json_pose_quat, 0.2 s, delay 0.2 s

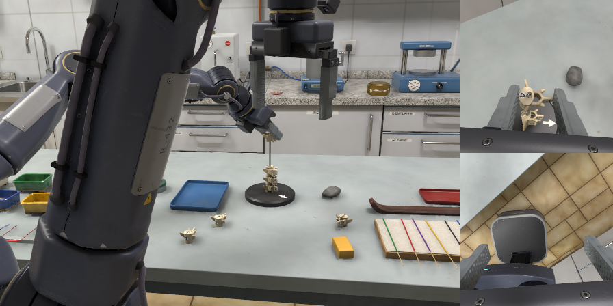R 443 -184 365, 0 0 -100, 0 -100 0, 110. L 796 122 187, 74 -8 -67, -11 -99 0, 39. Camera -86 -553 506, 69 65 -32, 68 -74 -3
{"right": {"position": [0.443, -0.184, 0.365], "rotation": [0.000, 1.000, 0.000, -0.001], "gripper": 0.110}, "left": {"position": [0.796, 0.122, 0.187], "rotation": [0.024, 0.913, -0.050, 0.404], "gripper": 0.039}}

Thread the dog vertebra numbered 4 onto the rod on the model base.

{"left": {"position": [0.796, 0.122, 0.133], "gripper": 0.029}}
